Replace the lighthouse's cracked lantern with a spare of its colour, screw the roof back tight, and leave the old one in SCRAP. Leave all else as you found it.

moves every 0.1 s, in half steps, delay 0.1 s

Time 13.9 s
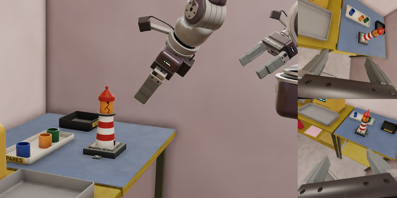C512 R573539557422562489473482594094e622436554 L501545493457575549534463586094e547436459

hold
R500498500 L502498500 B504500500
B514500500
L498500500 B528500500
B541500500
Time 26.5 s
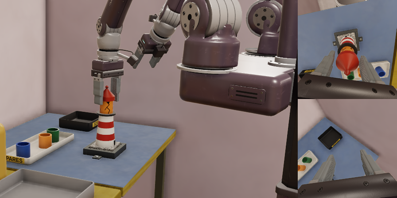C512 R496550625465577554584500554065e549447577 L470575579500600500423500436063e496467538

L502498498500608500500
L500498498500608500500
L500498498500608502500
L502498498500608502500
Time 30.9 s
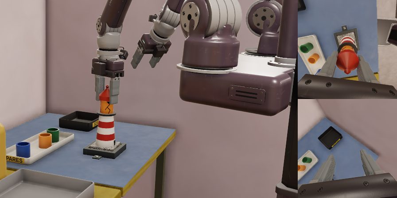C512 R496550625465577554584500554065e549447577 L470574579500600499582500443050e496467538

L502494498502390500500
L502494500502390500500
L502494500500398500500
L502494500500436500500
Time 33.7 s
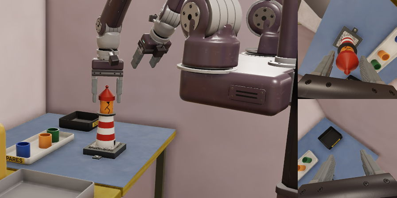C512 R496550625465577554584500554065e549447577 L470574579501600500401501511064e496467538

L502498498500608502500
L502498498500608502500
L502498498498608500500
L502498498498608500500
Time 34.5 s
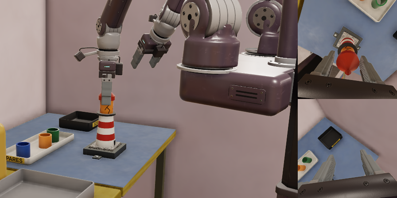C512 R496550625465577554584500554065e549447577 L470574579500600500515500599064e496467538

L502498498500604500500
L502498500500584500500
L502498500500560500460
L502498498500530500460
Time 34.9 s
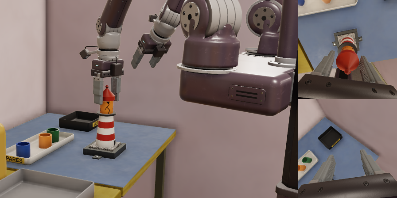C512 R496550625465577554584500554065e549447577 L470574579500600500570500571050e496467538

L502498498500502500460
L502498498500474500490
L502498498500450500490
L500498498500422500490
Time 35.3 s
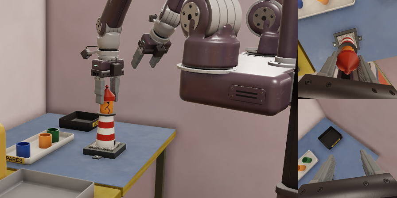C512 R496550625465577554584500554065e549447577 L470574579500600500559500581049e496467538

L500498498500402500500
L500498498500394500500
L501498496502390500500
L501498496502390500500
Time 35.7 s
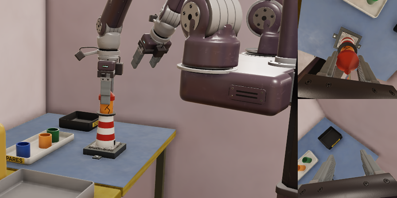C512 R497550625465577554584500554065e549447577 L470574579500600500497500600049e496467538

L502498498500390500500
L502498498500390500500
L502496498502390500500
L501496496502392500500
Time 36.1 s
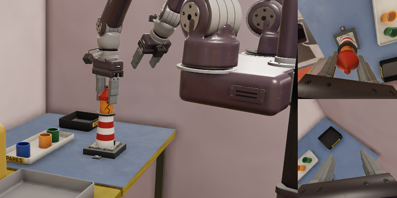C512 R496550625465577554584500554065e549447577 L470574579500600500425500566049e496467538

L502496498502392500500
L502496498502390500500
L502496498500390500500
L502496498500390500500
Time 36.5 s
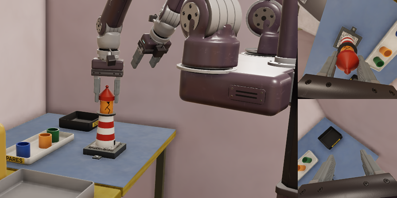C512 R496550625465577554584500554065e549447577 L470574579500600500400500491049e496467538

L502496498502390500500
L502496498502392500500
L502496498502392500500
L502496498502390500500
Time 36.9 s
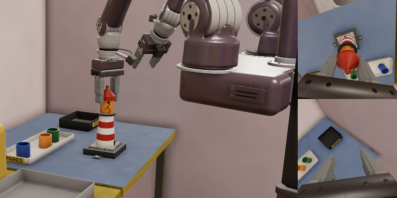C512 R496550625465577554584500554065e549447577 L470574579500600500438500421049e496467538

L502496498502390500500
L502496498502392500500
L502496498502390500500
L502496498502390500500
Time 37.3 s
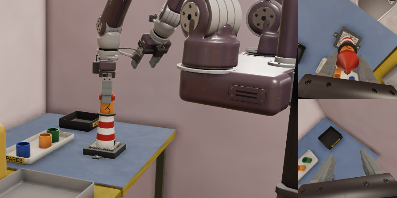C512 R496550625465577554584500554065e549447577 L470574579500600500525500403049e496467538

L502494498502392500500
L502494498502390500500
L502494500500390500500
L502494500500392500500
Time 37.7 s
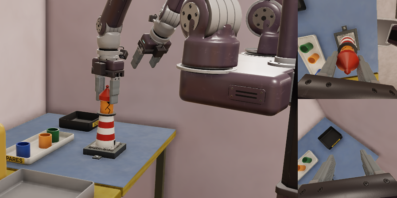C512 R496550625465577554584500554065e549447577 L470574579500600500588500452049e496467538

L502494498502392500500
L502494498502392500500
L502494498500396500500
L500494498500434500500
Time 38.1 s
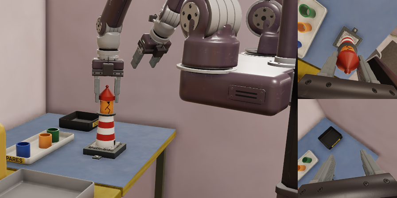C512 R496550625465577554584500554065e549447577 L470574579500600500596500529049e496467538

hold
L502494498
hold
L502494498500502500514
L502494498500510500500
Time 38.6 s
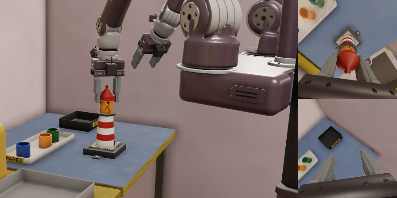C512 R496550625465577554584500554065e549447577 L470574579500600500592500538049e496467538

L502494498500524502500
L502498498500558500500
L502500498500590500500
L502500498500604500500
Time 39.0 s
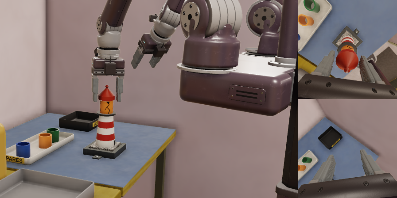C512 R497550624465577554584500554065e549447577 L470573579500600500599500517063e496466538

L502500498498608500500
L502498498498608502500
L502498498500608502500
L502498498500608500500
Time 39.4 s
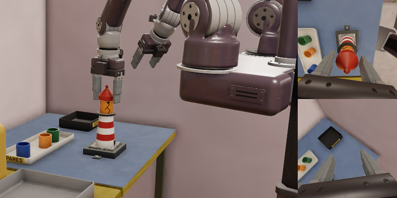C512 R496550625465577554584500554065e549447577 L470574579500600500575500434063e496466538

L500500498500608500500
L500500498500610500500
L502498498498610500500
L502498498498608500500
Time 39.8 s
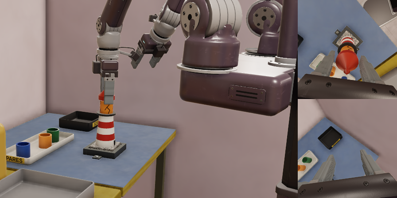C512 R496550625465577554584500554065e549447577 L470574579500600500504500400063e496467538

L502498498500608500500
L502498498500608500500
L502498498500608500500
L502500498500610502500
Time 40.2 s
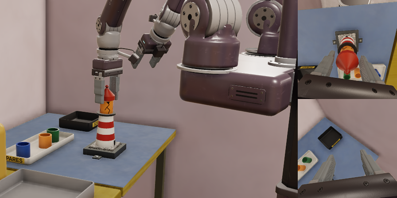C512 R496550625465577554584500554065e549447577 L470574579500600500431500428063e496467538

L500500498500608502500
L502498498498608500500
L502498498498608500500
L502498498500608500500
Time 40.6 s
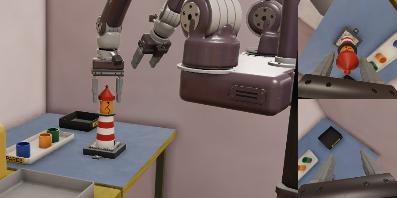C512 R496550625465577554584500554065e549447577 L470574579500600500400500500063e496467538

L502498498500608502500
L502498498500608502500
L502500498500610500500
L500500498500608500500
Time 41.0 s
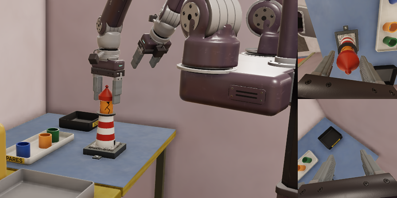C512 R496550625465577554584500554065e549447577 L470574579500600500431500572063e496467538

L500498498500608502500
L502498498500608502500
L502498498498608500500
L502498500498608500500
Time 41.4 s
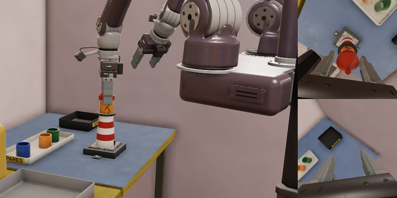C512 R496550625465577554584500554065e549447577 L470574579500600500495500600063e496467538

L502498500500606500500
L502500498502586500500
L500498498500560502460
L500498498500528502460
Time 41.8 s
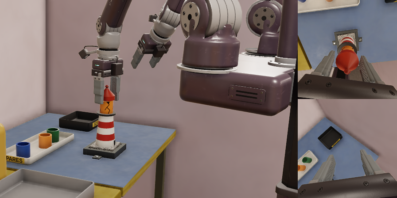C512 R496550625465577554584500554065e549447577 L470574579500600500563500577063e496467538

L502498498500500500460
L502498498500474500490
L502498498500450500490
L502498498502422500490
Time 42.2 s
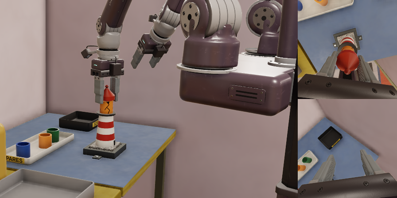C512 R496550625465577554584500554065e549447577 L470574579500600500567500574050e496467538

L502498498502402500500
L502498498502392500500
L502498498502392500500
L502498498502390500500
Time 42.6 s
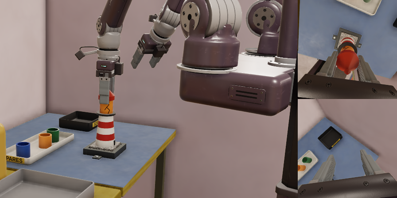C512 R496550625465577554584500554065e549447577 L470574579500600500496500600050e496467538

L502498498502390500500
L502498498502390500500
L501496496500392498500
L501496496500392498500
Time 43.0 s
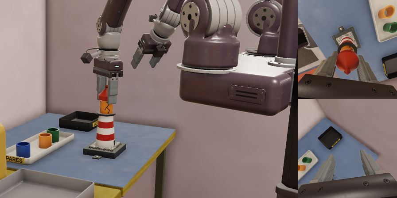C512 R496550625465577554584500554065e549447577 L470574579500600500424500565050e496467538

L502498498500392500500
L504498497500390500500
L503498495502390500500
L501498496502390500500
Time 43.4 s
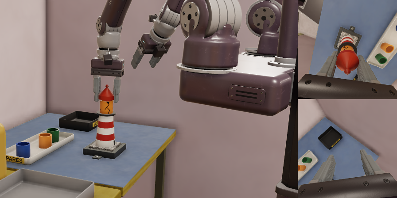C512 R496550625465577554584500554065e549447577 L470574579500600500400500501050e496467538

L501498496500390498500
L502498498500392498500
L502498498502390500500
L502496498502390500500
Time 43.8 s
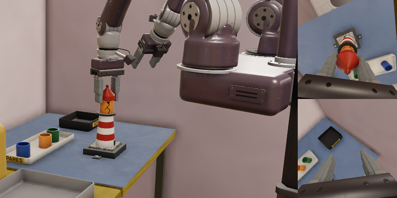C512 R496550625465577554584500554065e549447577 L470574579500600500438500421050e496467538

L502496498500390500500
L502496498500390500500
L502498498502390500500
L502498498502390500500
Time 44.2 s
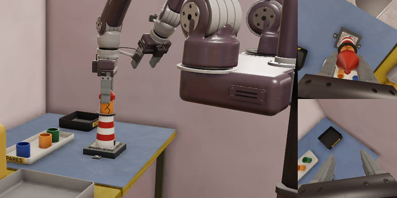C512 R496550625465577554584500554065e549447577 L470574579500600500515500401050e496466538

L502498498500390500500
L502498498500392500500
L504498497502392500500
L504496497502390500500
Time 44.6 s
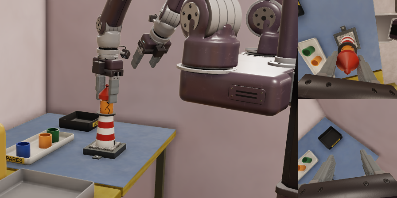C512 R496550625465577554584500554065e549447577 L469574579500600499576500435050e496467538

L502496498502390500500
L502498498500390500500
L502498498500398500500
L502498498500436500500
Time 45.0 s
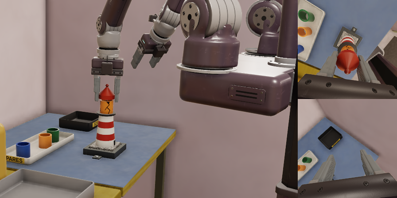C512 R496550625465577554584500554065e549447577 L470573579500600500598500521050e496466538

hold
hold
hold
L502480498
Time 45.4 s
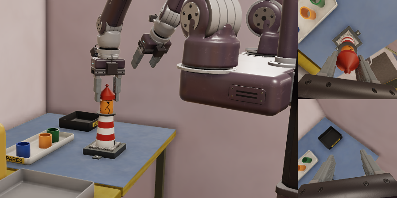C512 R496550625465577554584500554065e549447577 L470573579500600500592500539050e496466538

L499460496
L494444481500496500500
R501498494 L488440458500490500500
R492502481502494502500 L476456429500484500500
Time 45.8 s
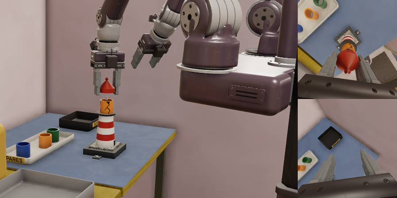C512 R496550625465577554584500554065e549447577 L469565577500600500591500540050e497458533

R483508463505486503500 L466480407500480500500
R470516438505478503500 L462492395500480498500
R460522420505470505500 L460496394498478500500
R457524410505466507500 L462496395498478500500
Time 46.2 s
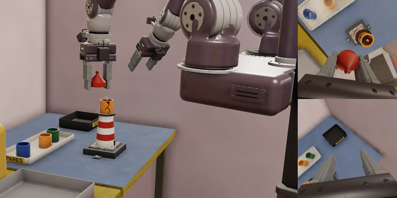C512 R492553615457574551577500564065e548451573 L462560557500600501585499553050e494452521

R456526405505464507500 L464496395498478500500
R455528401505466505500 L465496399498478500500
R454528399503470506500 L466496407498480500500
R457526402501478504500 L474496428498484500500
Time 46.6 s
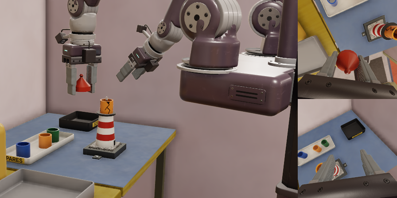C512 R482559595443570543559499581065e544457565 L454560536500600501575499566050e490448509

R461522410501486504500 L482498450498490500500
R471516430500492502500 L493498475
R481510453 L499498492
R491504475
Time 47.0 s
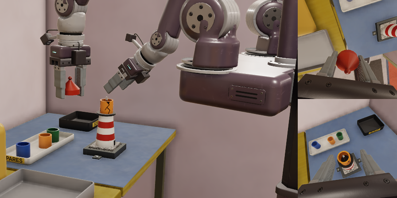C512 R474564578438569538552499585065e539461558 L450560527500600500571500570050e489448506

L504498501500498500500
hold
hold
L502498500
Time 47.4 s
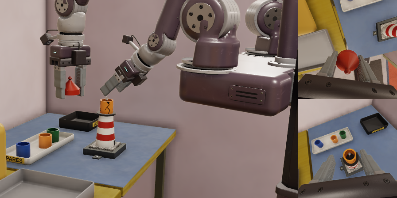C512 R473564577438569538552500586065e538462557 L450560527500600500570500571050e489448506

hold
hold
R502498502 L502498502
hold
L502498502
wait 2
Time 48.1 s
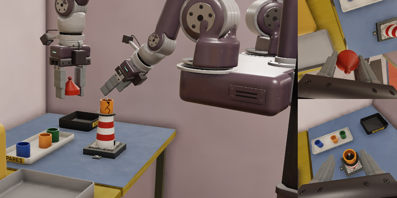C512 R473564577438569538552500586065e538462557 L450560527500600500570500571050e489448506

R497512507500500500493
R492528514500500500489
R487540515
R485544515
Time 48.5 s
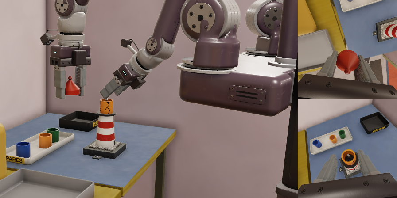C512 R471570579438569538552499586054e535467558 L450560527500600500570500571050e489448506

R488542510
R493534505
R498518502
hold
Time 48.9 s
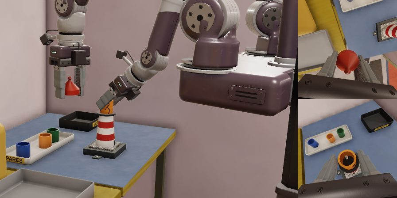C512 R469577581438569538552499586054e532473559 L450560527500600500570500571050e489448506

hold
R502498500498500500481
hold
hold
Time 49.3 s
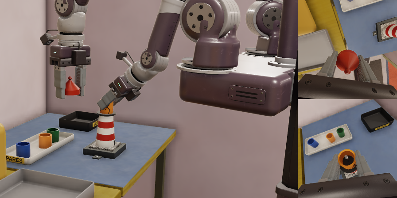C512 R469577581438569537552500586040e532473560 L450560527500600500570500571050e489448506

hold
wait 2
R502480502
R502458502
R502432500
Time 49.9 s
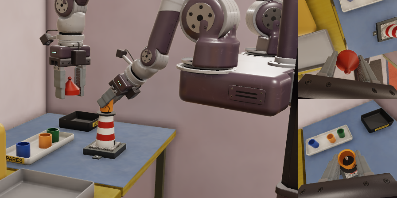C512 R469573581438569537552500586040e533470560 L450560527500600500570500571050e489448506

R499414506
R489426537502500500500
R475454570
R464480592
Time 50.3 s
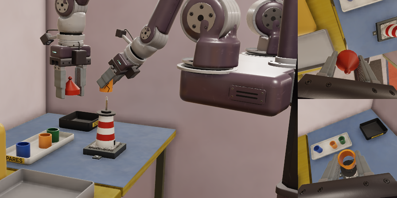C512 R466559588438569537551500586040e537460564 L451560527500600500570500571050e489448506

R462500601500502502500
R462518603500506502500
R466530598502510502500
R468544591502514502500
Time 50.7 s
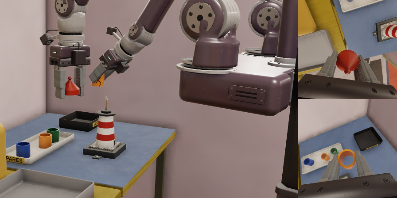C512 R458561607439570539554500584040e534464573 L450560528500600500570500571050e489448506

R472556587500518500500
R473566582500522500500
R476570578502524502500
R478574577502524502500
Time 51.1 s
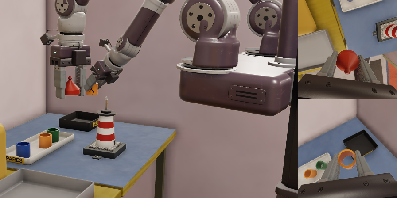C512 R450576628446570548567500575040e522482584 L450560528500600500570500571050e489448506

R478574575500524502500
R479570571500522502500
R480566567500520502500
R485552552500516500500
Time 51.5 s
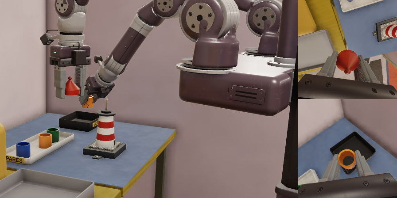C512 R445591643455569556578500563040e514501592 L450560528500600500570500571050e489448506

R490534534502512500500
R497516515502506502500
hold
hold
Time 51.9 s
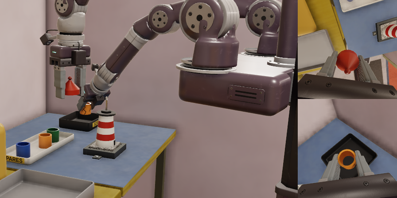C512 R443596648458569559581500559040e513508593 L450560528500600500570500571050e489448506

hold
R502498498
hold
R502506500
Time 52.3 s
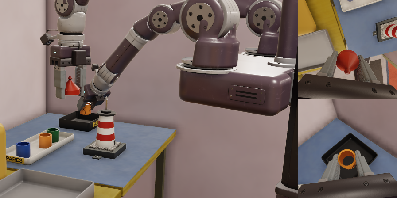C512 R443596648457569559581500559040e513508593 L450560528500600500570500571050e489448506

R501518504
R499532506
R497544507
R499544504
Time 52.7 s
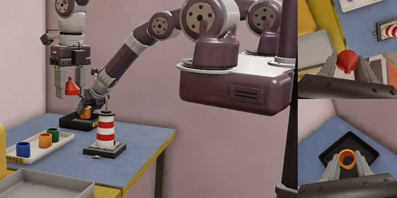C512 R442603649458569559581500559040e513516594 L450560527500600500570500571050e489448506

R502536502
R504522499
hold
hold
